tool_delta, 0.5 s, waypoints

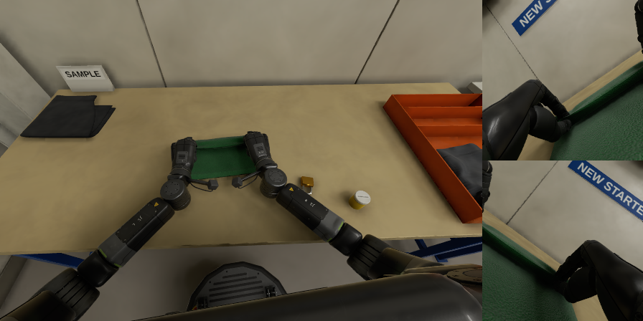R 22 552 491, -21 64 74, -18 -77 62, 1, tips 15 33 124, 19 48 125, 4 48 126, -13 47 122, -28 49 109. L -168 552 464, -1 65 76, 1 76 -65, 1, tips 14 -33 124, 17 -49 125, 5 -50 127, -12 -47 122, -28 -49 109. Base. Head -8 52. Camera 586, 0 81 59, 100 0 0

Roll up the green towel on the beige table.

R501503497500500500499t502515495i501495497m500499497r500505500l499505501 L503496498500500500499t503485495i503506497m499503497r499495500l499495501 B500500500
